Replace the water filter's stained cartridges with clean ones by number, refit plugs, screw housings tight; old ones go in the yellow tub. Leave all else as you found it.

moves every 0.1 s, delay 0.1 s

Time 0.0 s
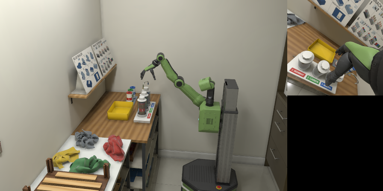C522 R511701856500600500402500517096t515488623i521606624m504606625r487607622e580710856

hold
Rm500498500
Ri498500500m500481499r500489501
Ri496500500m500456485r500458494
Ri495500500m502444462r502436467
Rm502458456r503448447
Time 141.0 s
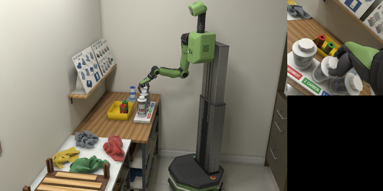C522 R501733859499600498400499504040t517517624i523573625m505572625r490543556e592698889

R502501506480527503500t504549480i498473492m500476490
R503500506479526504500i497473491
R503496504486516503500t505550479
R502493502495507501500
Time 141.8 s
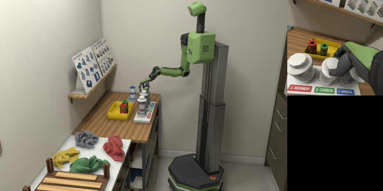C522 R501733860490596472409502540040t515515625i524571626m506570625r490543556e596697895

Rt502528494i498487497m499488496
R502492499501498501500t499500500i499500500m499500500
R501488497509489499500t500499500i499502500m500502500
R500485495517480496500t500498500i499503500m500503500
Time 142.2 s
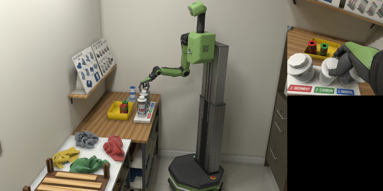C522 R501732860490596473408502540042t515514625i525571626m506570625r490543556e596697895

R499487493520475496500t500497500i500503500m500504500
R498490493519475497500t500494499i500507500m500508500r500499502
R498494494512484499500t500490499i500514499m500515500r500499505
Rt500485499i499520499m500522500r500499505
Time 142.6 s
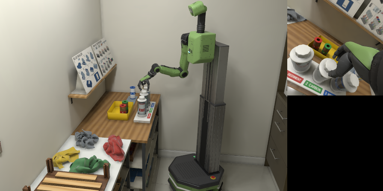C522 R501727859499600496400500509050t515511625i524576626m506575625r490543556e591698890

Rt500484500i499519500m500521500r500499506
R501500501500500500500t500489500i500513500m500513500r500499505
Rt500496500r500499504
R500500500i500501500
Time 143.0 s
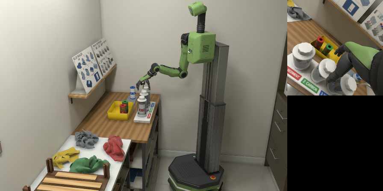C522 R501727859500600500400500504091t515493624i524599626m506599625r490541563e590698889

Ri499501500m500494500r500500501
Rt500498499i496503499m499472493
Rt500496499i493504499m499450472
Rt500495499i493505499m500453457r500500501
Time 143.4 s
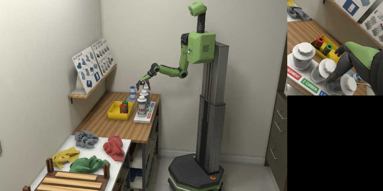C522 R501727859500600500400500504088t515493624i523601625m506591624r490540565e590698889

Rm500473461
Rm501492476
Rm501498493
Rm501500495
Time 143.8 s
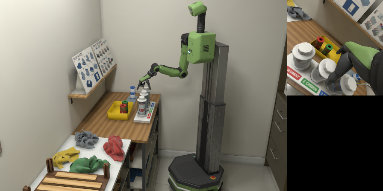C522 R501727859500600500400500504071t515488623i516605624m506544579r490540566e590698890

Rm500500497
hold
hold
Rt500503501i499499500
R501500501t500509501i499491501
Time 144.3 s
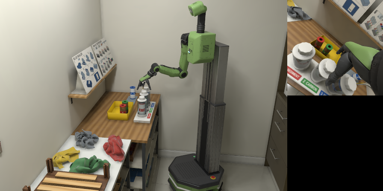C522 R501727859500600500400500504071t515488623i516605624m506544574r490540566e590698890

R503501502500501500500i499492501
R504502503499501501500i500497500
R504502503t500504500
R504501504499501501500i500505498
